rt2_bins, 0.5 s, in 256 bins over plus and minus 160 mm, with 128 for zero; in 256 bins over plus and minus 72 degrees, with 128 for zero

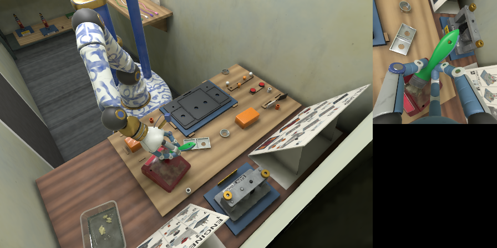R 536 -77 904, 45 51 -73, 76 -65 2, 9, tips 0 -25 146, 4 5 145, -6 4 144. Base. Camera 882 -289 1574, -49 37 -79, 63 78 -2

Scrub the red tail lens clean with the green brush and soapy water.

0 142 137 114 135 128 132 185 128 128 128 128 128 128 128 128 128 128 128 128
